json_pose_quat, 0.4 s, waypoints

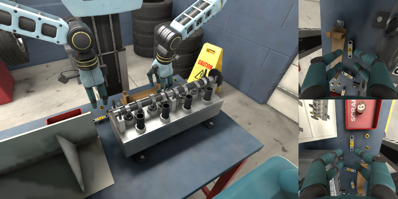R 329 -155 123, 3 0 -100, -100 0 -3, 26, tips 19 -21 131, 19 21 131, -19 21 131, -19 -21 131. L 310 105 82, -18 -3 -98, 97 16 -18, 25, tips 19 21 131, 19 -21 131, -19 -21 131, -19 21 131. Base. Camera 796 -202 509, -66 36 -66, 48 88 0
{"right": {"position": [0.329, -0.155, 0.123], "rotation": [0.010, -0.707, 0.707, -0.008], "gripper": 0.026, "thumb": [0.019, -0.021, 0.131], "index": [0.019, 0.021, 0.131], "middle": [-0.019, 0.021, 0.131], "ring": [-0.019, -0.021, 0.131]}, "left": {"position": [0.310, 0.105, 0.082], "rotation": [0.060, -0.644, -0.760, 0.069], "gripper": 0.025, "thumb": [0.019, 0.021, 0.131], "index": [0.019, -0.021, 0.131], "middle": [-0.019, -0.021, 0.131], "ring": [-0.019, 0.021, 0.131]}, "base": [0.000, 0.000, 0.000]}

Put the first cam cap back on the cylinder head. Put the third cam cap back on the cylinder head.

{"right": {"position": [0.317, -0.164, 0.035], "rotation": [0.001, -0.708, 0.706, -0.001]}, "left": {"position": [0.308, 0.106, 0.033], "rotation": [0.060, -0.639, -0.763, 0.073]}}
